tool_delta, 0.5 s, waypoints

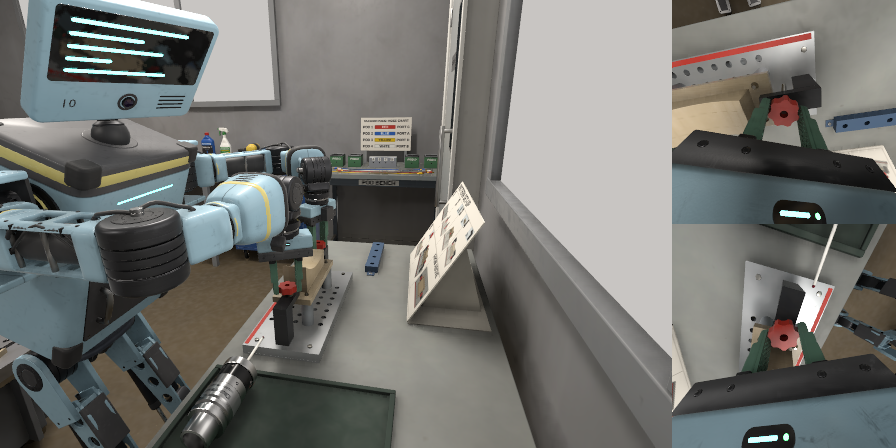R -113 377 714, 0 100 0, -97 0 -25, 38. L -57 377 963, 0 100 0, 58 0 81, 39. Base. Camera 508, -1 32 95, 100 2 0

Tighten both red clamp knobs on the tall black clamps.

R499499500500500518514 L500500500500500517514
